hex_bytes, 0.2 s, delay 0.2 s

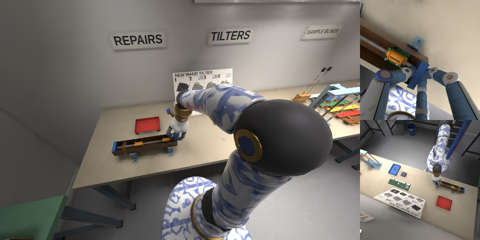R -20 517 379, -17 98 3, 97 16 18, 5, tips 0 -15 145, 6 7 144, -3 7 146. Base. Head -11 46. Camera 1460, 0 72 70, 100 0 0

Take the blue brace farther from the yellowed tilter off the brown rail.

7F48C97847808087F4C6E800800800800800800800800800800800800800800
